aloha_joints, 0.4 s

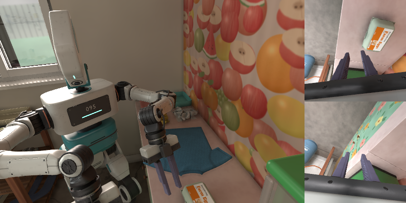R joints 103 32 -96 76 -99 78 -127, 654 -207 175, 42 -6 -91, 14 99 0, 36. L joints 90 15 -73 77 66 -90 50, 622 49 174, 42 -6 -91, 14 99 0, 36. Torso joints 219. Base. Camera 920 -255 701, -70 57 -43, 66 75 -8
[1.563, 0.269, -1.280, 1.337, 1.152, -1.573, 0.868, 0.28, 1.805, 0.554, -1.675, 1.329, -1.730, 1.368, -2.210, 0.28, 0.219, 0.000, 0.000, 0.000]

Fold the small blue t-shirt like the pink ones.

[1.563, 0.269, -1.280, 1.337, 1.152, -1.573, 0.868, 0.28, 1.805, 0.554, -1.674, 1.329, -1.730, 1.368, -2.210, 0.28, 0.219, 0.009, 0.000, 0.001]
